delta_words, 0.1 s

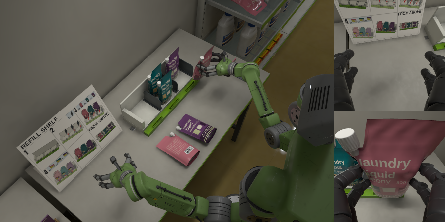R 189 1167 1084, -74 36 56, 60 0 80, 78, tips 18 -48 147, 18 46 147, -18 45 147, -18 -44 147. L -208 1132 495, -46 71 54, 77 0 64, 124, tips 19 70 147, 18 -70 146, -18 -70 147, -18 70 146. Base. Camera 2195, 0 83 56, 100 0 0

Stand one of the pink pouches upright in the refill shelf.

R left 47 up 8 near 30 tipnear 1 ccw 1 tipright 1 close 15t500504500i500496500m500496500r500501500 L right 0 open 1t500500500 B500500500
